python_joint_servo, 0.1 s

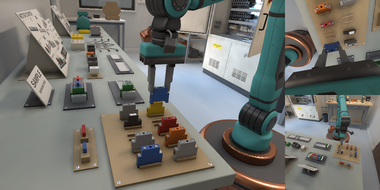R joints -5 5 100 0 75 105, 697 60 103, 0 0 -100, 99 -16 0, 37. Camera 973 490 312, -42 -80 -42, -90 44 5
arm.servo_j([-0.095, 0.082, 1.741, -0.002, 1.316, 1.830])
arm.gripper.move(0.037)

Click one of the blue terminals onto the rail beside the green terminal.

arm.servo_j([0.003, 0.086, 1.715, -0.002, 1.340, 1.734])
arm.gripper.move(0.027)
